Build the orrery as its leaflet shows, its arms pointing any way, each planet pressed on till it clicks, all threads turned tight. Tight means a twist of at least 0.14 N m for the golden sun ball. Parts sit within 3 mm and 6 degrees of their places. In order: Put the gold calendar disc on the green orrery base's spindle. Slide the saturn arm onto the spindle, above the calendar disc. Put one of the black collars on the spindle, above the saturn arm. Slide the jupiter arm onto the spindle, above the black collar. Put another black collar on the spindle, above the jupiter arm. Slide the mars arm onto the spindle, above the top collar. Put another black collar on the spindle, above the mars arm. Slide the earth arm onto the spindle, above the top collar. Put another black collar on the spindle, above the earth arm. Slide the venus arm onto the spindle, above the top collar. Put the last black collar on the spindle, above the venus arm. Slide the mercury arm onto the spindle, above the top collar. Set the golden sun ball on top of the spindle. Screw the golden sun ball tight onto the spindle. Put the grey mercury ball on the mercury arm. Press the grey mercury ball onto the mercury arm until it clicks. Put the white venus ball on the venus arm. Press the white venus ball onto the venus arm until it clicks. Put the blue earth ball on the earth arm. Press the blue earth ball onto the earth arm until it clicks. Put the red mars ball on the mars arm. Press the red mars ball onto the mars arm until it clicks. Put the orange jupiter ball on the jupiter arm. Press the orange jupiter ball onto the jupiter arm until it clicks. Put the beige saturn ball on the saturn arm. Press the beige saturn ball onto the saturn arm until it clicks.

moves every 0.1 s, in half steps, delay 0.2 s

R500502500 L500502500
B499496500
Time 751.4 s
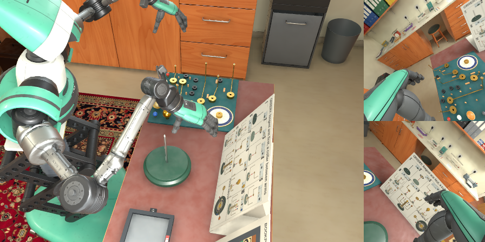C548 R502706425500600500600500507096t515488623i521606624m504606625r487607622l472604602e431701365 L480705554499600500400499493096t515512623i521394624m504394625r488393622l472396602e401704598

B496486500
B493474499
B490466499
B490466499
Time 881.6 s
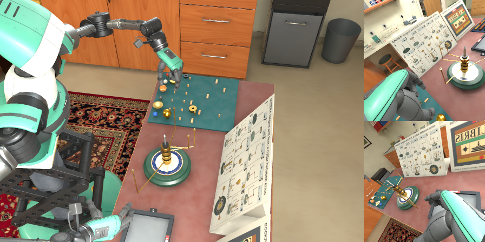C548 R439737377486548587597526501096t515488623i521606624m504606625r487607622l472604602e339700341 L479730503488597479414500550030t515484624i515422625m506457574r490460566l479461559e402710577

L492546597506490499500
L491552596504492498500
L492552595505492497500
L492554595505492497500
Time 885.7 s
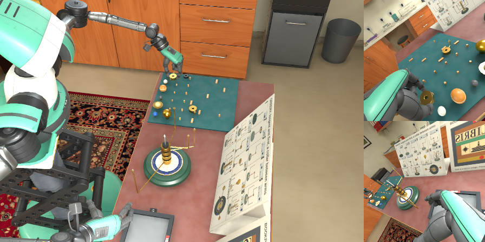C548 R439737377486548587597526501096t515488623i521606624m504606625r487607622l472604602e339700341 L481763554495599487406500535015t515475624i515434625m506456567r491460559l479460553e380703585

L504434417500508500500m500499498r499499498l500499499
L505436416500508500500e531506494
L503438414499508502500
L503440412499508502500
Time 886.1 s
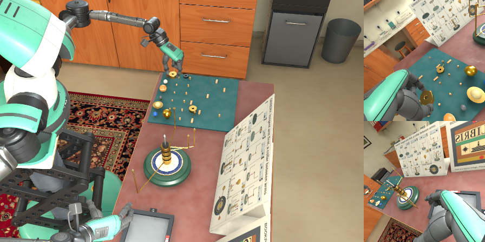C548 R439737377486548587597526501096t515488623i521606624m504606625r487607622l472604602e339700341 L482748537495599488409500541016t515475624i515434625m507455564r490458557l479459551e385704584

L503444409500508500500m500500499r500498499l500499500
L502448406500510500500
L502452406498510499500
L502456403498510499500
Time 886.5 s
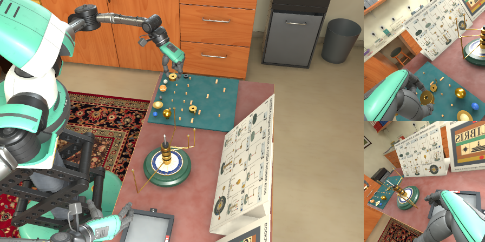C548 R439737377486548587597526501096t515488623i521606624m504606625r487607622l472604602e339700341 L483736518493599488411500546016t515475624i515434625m507455563r490457556l478458551e396708580

L503460402500508500500
L505466400500508500500
L504472397500510500500e575498447
L504478394500510500500e571494442
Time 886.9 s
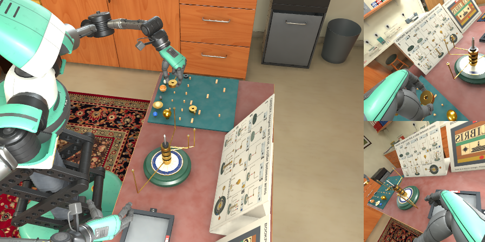C548 R439737377486548587597526501096t515488623i521606624m504606625r487607622l472604602e338700341 L484727497493599488415500552016t516475624i515434625m507455563r490457556l478458551e412711571

L504484394500510500500e568494437
L503490393498510499500
L503500393498510499500
L503506393500510497500
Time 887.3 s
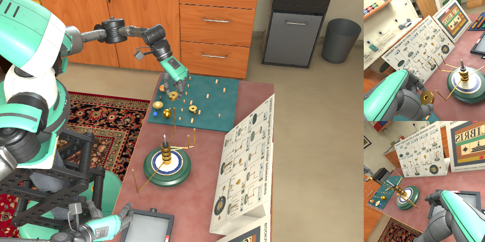C548 R439737377486548587597526501096t515488623i521606624m504606625r487607622l472604602e339700341 L485723474491599489419500558016t516475624i515434625m507455563r490457556l478458551e426710558

L499512398501508498500
L494514407500508500500
L485514428
L477512450
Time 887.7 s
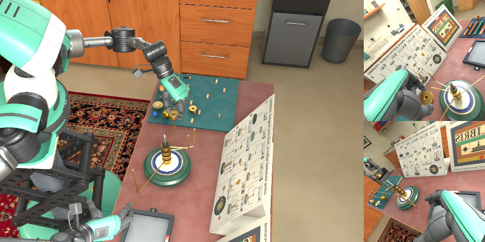C548 R439737377486548587597526501096t515488623i521606624m504606625r487607622l472604602e339700341 L485725452491599490423499564016t516475624i515434625m507455563r490457556l478458551e436711542

L482508475
L494502492498500499500t500484496
hold
hold
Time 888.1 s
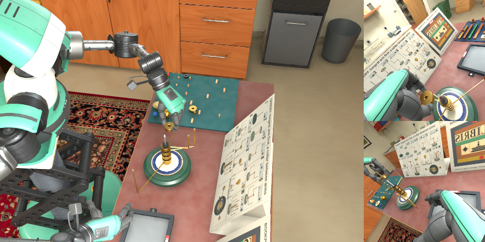C548 R439737377486548587597526501096t515488623i521606624m504606625r487607622l472604602e339700341 L482726445491599489423500564016t515475624i515434625m507455563r490457556l478458551e437712538

L492502494
L484504484
L480504481
L481504482
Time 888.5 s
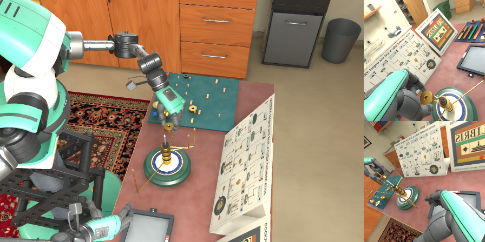C548 R439737377486548587597526501096t515488623i521606624m504606625r487607622l472604602e339700341 L480726443491599489423500564016t515475624i515434625m507455563r490457556l478458551e437712537

L487508487
L492510494
L497510497
L500510500e500494503
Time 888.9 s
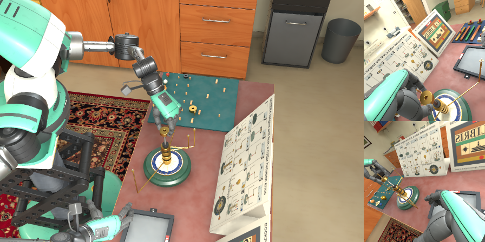C548 R439737377486548587597526501096t515488623i521606624m504606625r487607622l472604602e339700341 L477728440491599489423500564016t515475624i515434625m507455563r490457556l478458551e438713536

L500510500
L500508500
L499506502
hold
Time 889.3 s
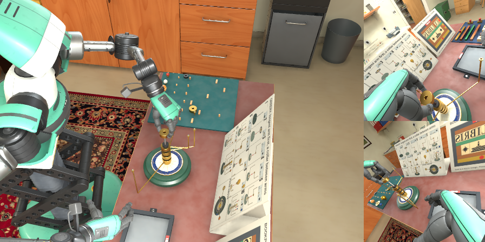C548 R439737377486548587597526501096t515488623i521606624m504606625r487607622l472604602e339699341 L477729440491599489423500564016t515475624i515434625m507455563r490457556l478458551e438713537

hold
L500502500
hold
L500512500500494500500
L500520500500488500500
L499520502500478500500
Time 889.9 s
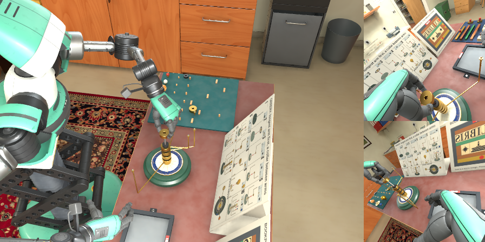C548 R439737377486548587597526501096t515488623i521606624m504606625r487607622l472604602e339699341 L477730440491599489423500564016t515475624i515434625m507455563r490457556l478458551e437713537

L499516502500468500500
L498516499500464500500
L498516499500464500500
L499514502500466500500
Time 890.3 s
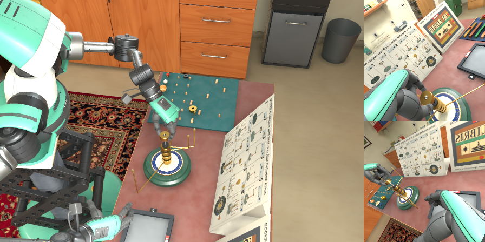C548 R439737377486548587597526501096t515488623i521606624m504606625r487607622l472604602e339699341 L477734440493599488412500548016t515475624i515434625m507455563r490457556l478458551e437715536

L499514502501466498500
L500514500501464498500
L498516499500466500500
L499514502500470500500
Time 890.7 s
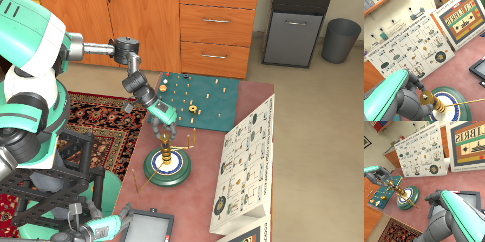C548 R439737377486548587597526501096t515488623i521606624m504606625r487607622l472604602e339699341 L477736440497599486403500524016t515475624i515434625m507455563r490457556l478458551e438716532

L499512502500476500500e506496484
L500514500500484500500
L500518500500492500500
hold
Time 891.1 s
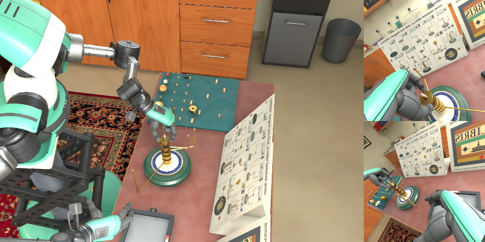C548 R439737377486548587597526501096t515488623i521606624m504606625r487607622l472604602e339699341 L477739440499599486400500504016t515475624i515434625m507455563r490457556l478458551e439717529

hold
L500502500
hold
hold
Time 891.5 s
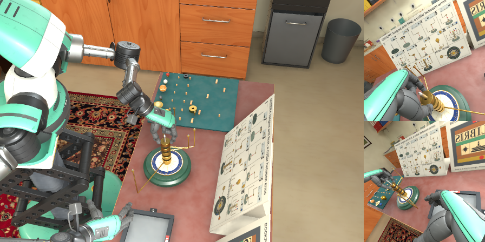C548 R439737377486548587597526501096t515488623i521606624m504606625r487607622l472604602e339699341 L477741440500599486400500501016t515475624i515434625m507455563r490457556l478458551e438717529

hold
Lt500485497i503513497
Lt499495500i501500501m500500502r500500501
Lt499510502i499480502m500501505r500501502l501501501
Lt500526501i499471500m500502508r500502506l501502503
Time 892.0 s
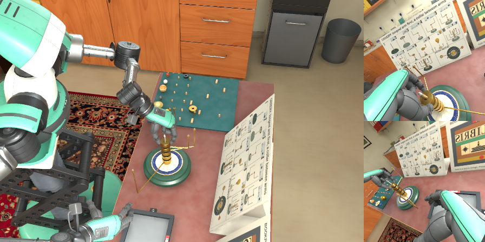C548 R439737377486548587597526501096t515488623i521606624m504606625r487607622l472604602e339699341 L477741440500599486400500502016t515475624i515433625m507455563r490457556l478458551e438717529

Lt500532499i500465497m500501508r500502508l501502506
Lt502525498m500500506r500501504l500501504
Lt501516497m500499504r500500502
L497502500r500500502l500500502
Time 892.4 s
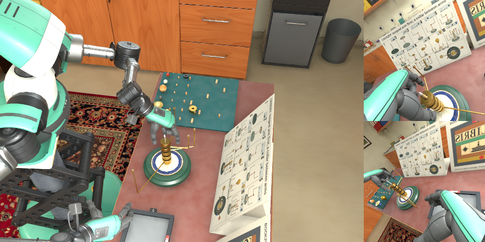C548 R439737377486548587597526501096t515488623i521606624m504606625r487607622l472604602e339700341 L477741440500599486400500502058t514502626i515400625m507457571r490459563l479460556e438717529

hold
L500494510t500492501i500505502r500501503l500501503
L501478527t500485501i500511501
L501464545500498500500t500485499i500511501
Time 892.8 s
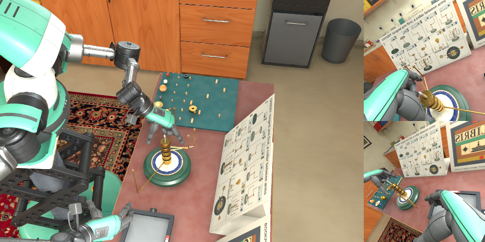C548 R439737377486548587597526501096t515488623i521606624m504606625r487607622l472604602e339700341 L477741441500599486400500502072t515512623i515395624m507456574r490459565l479460558e438717530

L503462559500494500500t500488494i500512497
L507468576500490500500t500489488i500512489
L510478589500488500500t500489485i500514483e478486567
L512492598499484502500t501490488i501511486e469490573
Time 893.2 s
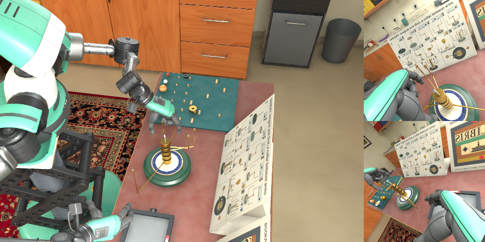C548 R439737377486548587597526501096t515488623i521606624m504606625r487607622l472604602e339700341 L478734451500599486400500499045t516494621i515410624m507456574r490460566l478461560e436715539

L514502605497480500500i501509492e460496573
L516508606497478500500i500503498
L516514606500478500500t500496499i500503500
L514518605500478500500t500496499i500502499r500500499
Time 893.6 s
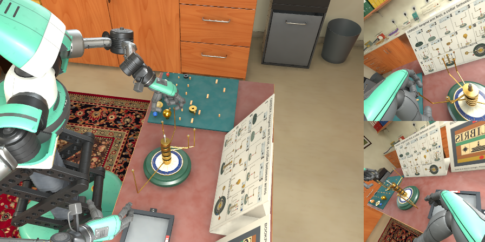C548 R439737377486548587597526501096t515488623i521606624m504606625r487607622l472604602e339700341 L480732473503599484401500486026t517482607i516426608m507456574r490460566l478461560e427715555

L514522605498478499500t500499500i500502500r500500499
L516526604497478500500t500500499i500502499e440490557
L516530604497478500500t500497499i501505499m500500498r500500498l501499498e441488550
L516534604498478499500t500501500i500501500m499500500r500500501l501500500e440490544
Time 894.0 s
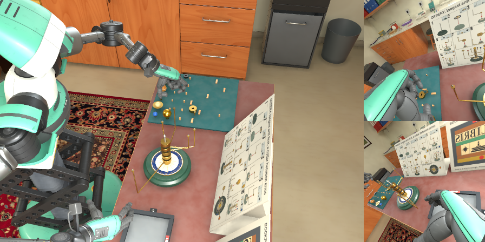C548 R439737377486548587597526501096t515488623i521606624m504606625r487607622l472604602e338700341 L484735495506599484405500470022t517479606i517428607m507456574r490460566l478461560e414714568

L514538602500478500500t500497500i500503500m500500499r500500499l501500499e444488539
L515538601500478500500t500501501i499497501m500500501r500500501l500500501e448482535
L515542598498480499500r500500501
L513546597498480499500t500501500l500500501
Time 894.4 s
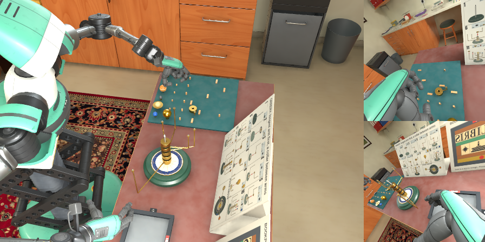C548 R439737377486548587597526501096t515488623i521606624m504606625r487607622l472604602e339700341 L487742517508598484411500455019t516478606i517431607m506456573r490460565l479461559e402712577

L513548597498478499500
L513548597498480499500
L515552595498480499500
L513554591500480497500
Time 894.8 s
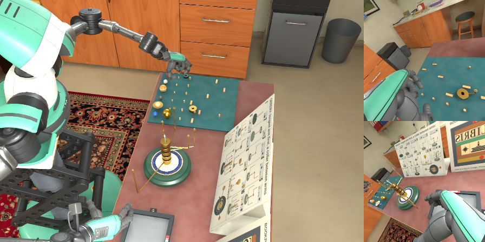C548 R439737377486548587597526501096t515488623i521606624m504606625r487607622l472604602e338700341 L490752538511598484419500442021t516478606i517428608m506456574r490460566l479461560e393710581

L513556588500482497500
L510556573500486500500
L507552548500492500500
L505538525501496498500
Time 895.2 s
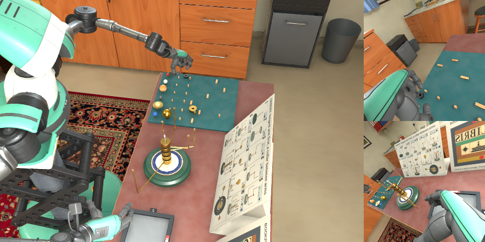C548 R439737377486548587597526501096t515488623i521606624m504606625r487607622l472604602e338700341 L493763558514598485427500431021t516478606i517428608m506456574r490460566l479461560e389710582

L502518510
hold
hold
L500502500
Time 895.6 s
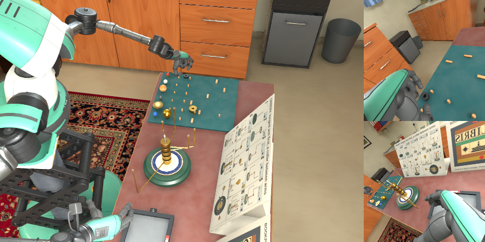C548 R439737377486548587597526501096t515488623i521606624m504606625r487607622l472604602e338700341 L494769563515598485429500429021t516478606i517428608m506456574r490460566l479461560e389711581

L501512506
L504528517
L508540522
L506544521
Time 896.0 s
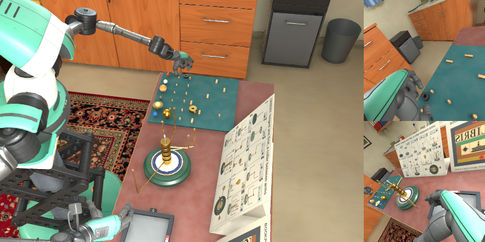C548 R439737377486548587597526501096t515488623i521606624m504606625r487607622l472604602e338700341 L494772564515598486429500429021t516478606i517428608m506456574r490460566l479461560e389712581

L504542514t500499500i500501500
L501536506t501496499i501504499m500500499r500500499l500500499
L499524502500500500500t500499500i500501500m500500501r500500499l500500499
L500512500t500496500i500504499m500500499
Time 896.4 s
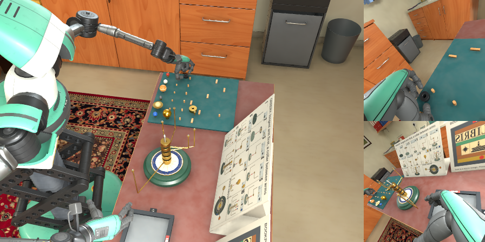C548 R439737377486548587597526501096t515488623i521606624m504606625r487607622l472604602e338700341 L495780567515598485429500429020t517477606i517429608m506456574r490460566l479461560e390715580

Lt501493499i501506498m500500497r500500497l500500497
Li501507498l501500497
Lt500500501i499497501m500500502r500500501l500500501
L500506503t500499502i500502502m500500503
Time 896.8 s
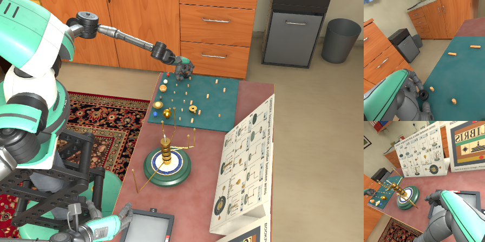C548 R438737377486548587597526501096t515488623i521606624m504606625r487607622l472604602e338700341 L495781567515598485429500430012t517473605i518435606m506456571r490460563l479461557e390715580

L502502504t500499502i500503502l500500503e500490503
Lt500497501i500504500
Lt500495500i500504500
Lt500495500
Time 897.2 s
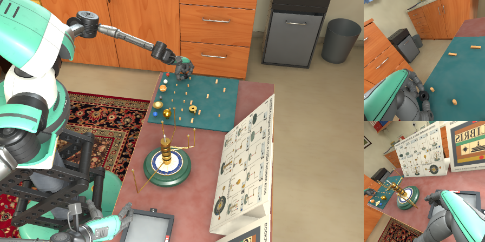C548 R439737377486548587597526501096t515488623i521606624m504606625r487607622l472604602e338700341 L495780567515598485429500430011t517473606i518437608m506456574r490460566l479461560e390714580

Lt500498500i500501500
Lt500498499i500502498m500500499l500500499
Lt500496498i501505497m500500497r500500497l500500497
Ll501500497
L500504503t500496499m500500497r500500497
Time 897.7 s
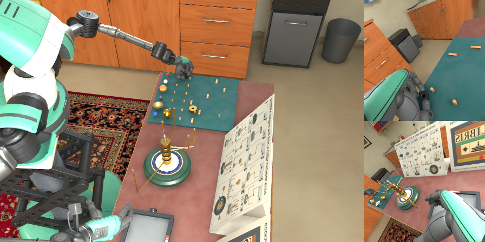C548 R439737377486548587597526501096t515488623i521606624m504606625r487607622l472604602e339700341 L495780567515598485429500430009t518471606i518437608m506456573r490460566l479461559e390714580

L500494503m500500497r500500497l501499497
L500474503m500500497
L502452488500504500500t500497499i501505499m500500497r500500497
L505436463500514500500t500499499i501503499m500500497r500499497l500500498
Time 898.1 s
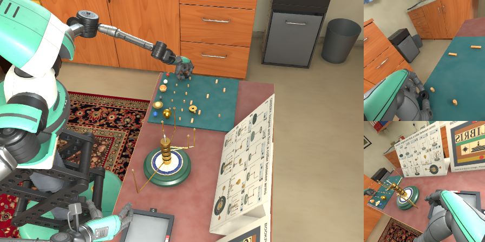C548 R439737377486548587597526501096t515488623i521606624m504606625r487607622l472604602e339700341 L495779568515598485429500429008t518470606i518438607m506456569r490460562l479460555e390713581

L507432438500522500500r500499498l500499499
L510436422500526500500r499498500
L509442414500530500500m500500501r499499501l500500501
L509446411500532500500
